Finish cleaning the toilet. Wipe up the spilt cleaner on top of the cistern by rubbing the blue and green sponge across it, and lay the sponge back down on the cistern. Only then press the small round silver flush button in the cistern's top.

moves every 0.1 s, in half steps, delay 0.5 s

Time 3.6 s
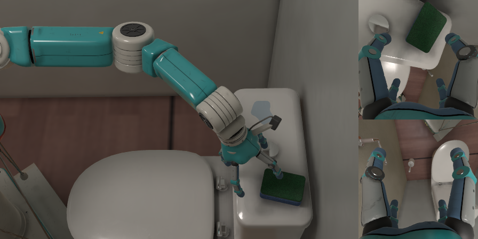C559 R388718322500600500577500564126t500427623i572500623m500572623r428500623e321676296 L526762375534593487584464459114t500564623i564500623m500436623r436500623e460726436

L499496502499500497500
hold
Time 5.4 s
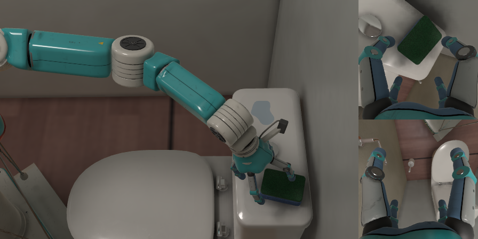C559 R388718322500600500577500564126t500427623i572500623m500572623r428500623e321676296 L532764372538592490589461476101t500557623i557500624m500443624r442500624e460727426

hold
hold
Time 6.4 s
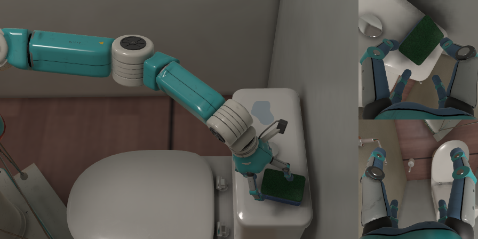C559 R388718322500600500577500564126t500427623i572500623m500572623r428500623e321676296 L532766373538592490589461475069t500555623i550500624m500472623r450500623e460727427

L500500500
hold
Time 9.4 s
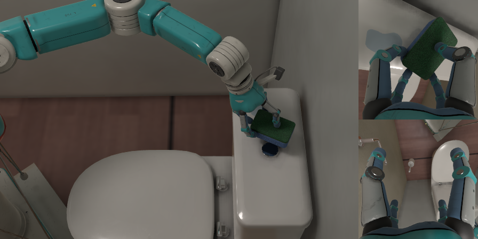C559 R388718322499600500577500564126t500427623i572500623m500572623r428500623e322676296 L531766411535592482582461458057t500545623i535500624m500475623r465500624e455723461

L498524511
L498510503
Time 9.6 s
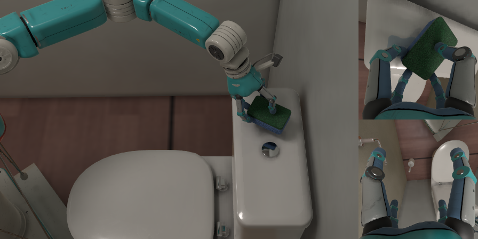C559 R388718322499600500577500564126t500427623i572500623m500572623r428500623e322677296 L530767420534592480579461454057t500545623i535500624m500475623r465500624e451720470

hold
L499500502500500500500
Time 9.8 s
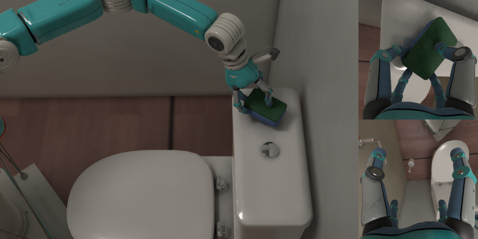C559 R388718322500600500577500564126t500427623i572500623m500572623r428500623e322676296 L529772429532592478576461448057t500545623i534500624m500475623r465500624e448719474

hold
hold
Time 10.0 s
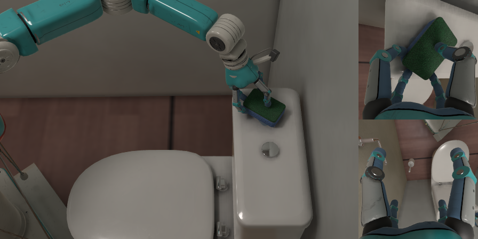C559 R388718322499600500577500564126t500427623i572500623m500572623r428500623e322676296 L529776431532592478575461447057t500545623i534500624m500475623r465500624e448720476

hold
L501500506
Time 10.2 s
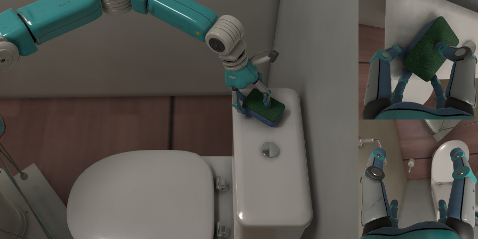C559 R388718322500600500577500564126t500427623i572500623m500572623r428500623e322676296 L529777431532592478575461447057t500545623i534500624m500475623r465500624e447721476

L501500513
L500502519
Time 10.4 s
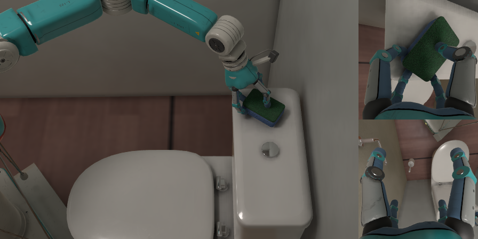C559 R388718322500600500577500564126t500427623i572500623m500572623r428500623e322676296 L529777431532592478575461447057t500545623i534500624m500475623r465500624e447721476

L498502522
L495502511
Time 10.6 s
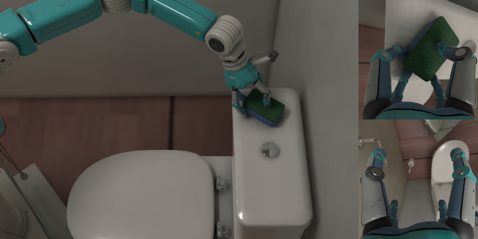C559 R388718322500600500577500564126t500427623i572500623m500572623r428500623e322676296 L529777431532592478575461447057t500545623i534500624m500475623r465500624e447721476

L490502496
L490502478
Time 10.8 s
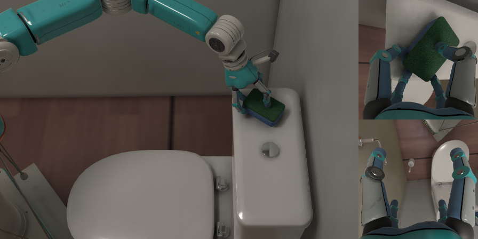C559 R388718322500600500577500564126t500427623i572500623m500572623r428500623e322676296 L529777432532592478575461447057t500545623i534500624m500475623r465500624e447721476

L492502460
L497502451
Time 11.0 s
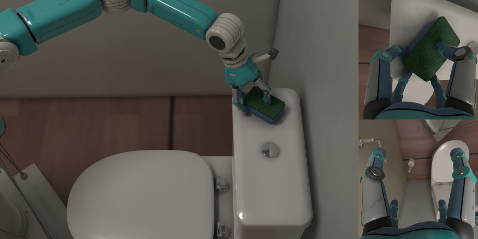C559 R388718322500600500577500564126t500427623i572500623m500572623r428500623e322676296 L529777434532592478575461447057t500546623i534500624m500475623r465500624e447721477

L504502455
L509502478
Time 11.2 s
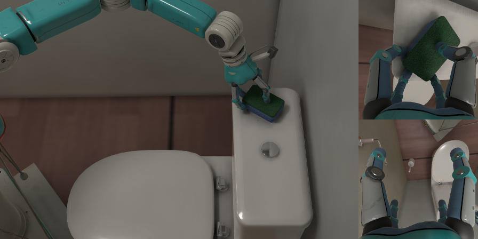C559 R388718322500600500577500564126t500427623i572500623m500572623r428500623e322676296 L529777435532592478575461447058t500546623i534500624m500475623r465500624e446720477

L515502507
L514502535
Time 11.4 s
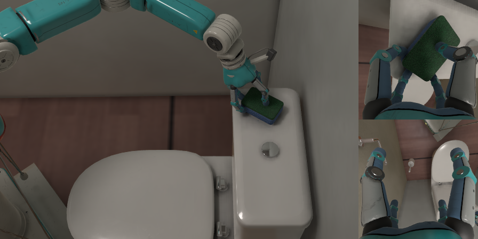C559 R388718322500600500577500564126t500427623i572500623m500572623r428500623e322676296 L528778432533592478575460447058t500546623i534500624m500475623r465500624e446720477

L510504556
L500502557
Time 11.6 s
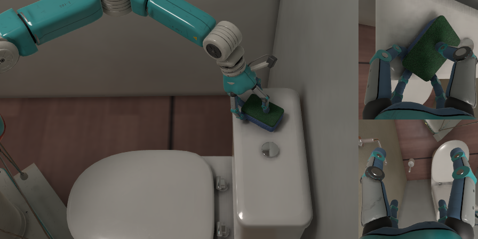C559 R388718322500600500577500564126t500427623i572500623m500572623r428500623e322676296 L528778427533592478575460447058t500546623i534500624m500475623r464500624e448721475

L487502544
L480504521
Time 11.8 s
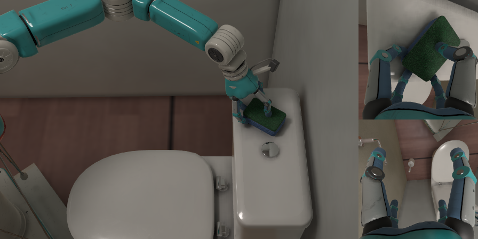C559 R388718322500600500577500564126t500427623i572500623m500572623r428500623e322676296 L530778425533592478575460447058t500546623i534500624m500475623r464500624e449723473

L477504495
L480504468
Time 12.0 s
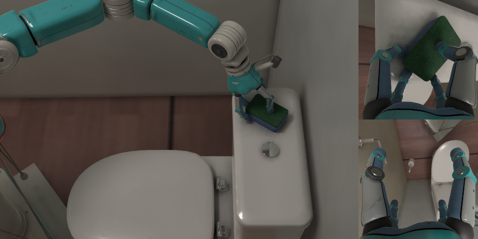C559 R388718322500600500577500564126t500427623i572500623m500572623r428500623e322676296 L531778429533592477575460447058t500546623i535500624m500475623r464500624e449723473

L486504447
L498504440
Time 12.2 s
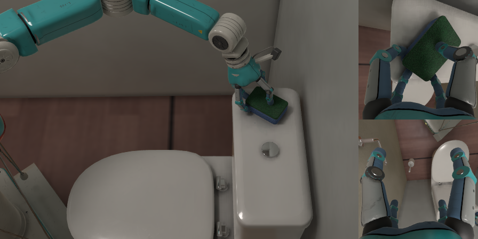C559 R388718322500600500577500564126t500427623i572500623m500572623r428500623e322676296 L531778435533592477575460447058t500546623i535500624m500475623r464500624e448722476

L510504447
L511504464
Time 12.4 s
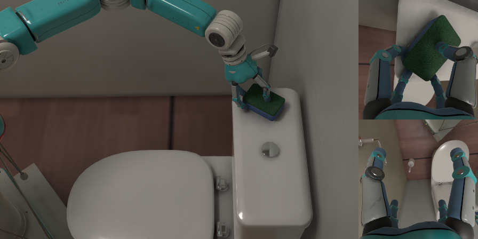C559 R388718322500600500577500564126t500427623i572500623m500572623r428500623e322676296 L529778436533592477575460447058t500546623i535500624m500475623r464500624e446720478

L506504483
hold
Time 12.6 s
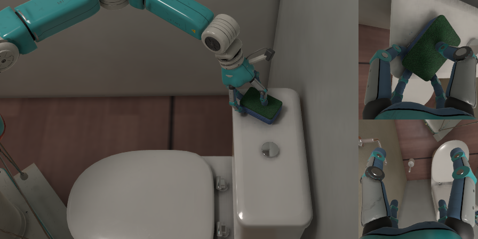C559 R388718322500600500577500564126t500427623i572500623m500572623r428500623e322676296 L527778432533592477575460447058t500546623i535500624m500475623r464500624e446719478

hold
hold
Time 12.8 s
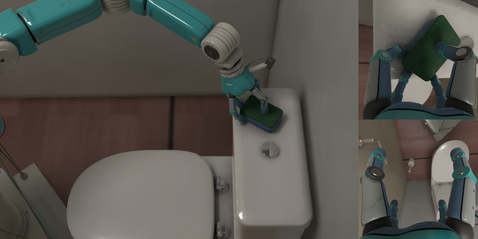C559 R388718322500600500577500564126t500427623i572500623m500572623r428500623e322676296 L528778426533592478575460447058t500546623i535500624m500475623r464500624e448721476

L498490496
L499474490
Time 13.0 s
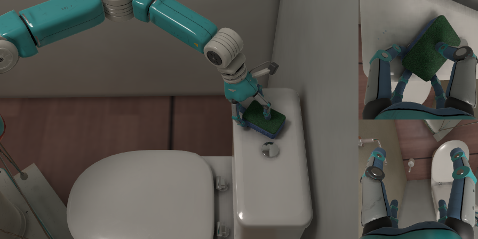C559 R388718322500600500577500564126t500427623i572500623m500572623r428500623e322676296 L529778422533592477575460447058t500546623i535500624m500475623r464500624e449723473

L503460473
L504454455
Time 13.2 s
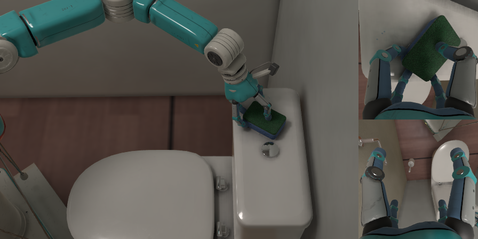C559 R388718322500600500577500564126t500427623i572500623m500572623r428500623e322676296 L529778422533592477575460447058t500546623i535500624m500475623r464500624e450723472

L506462433
L508472415
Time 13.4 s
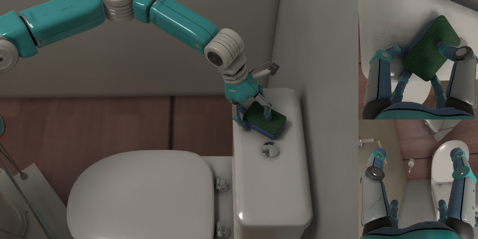C559 R388718322500600500577500564126t500427623i572500623m500572623r428500623e322676296 L529778422533592478575460447058t500546623i535500624m500475623r464500624e450724472

L508484404i491500499r505500499
L510492405
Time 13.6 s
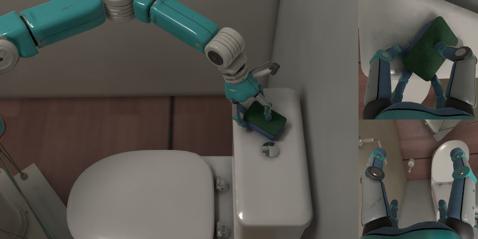C559 R388718322500600500577500564126t500427623i572500623m500572623r428500623e322676296 L529775421532592478575461447057t500545623i535500624m500475623r464500624e450723472

L509498407
L510504409
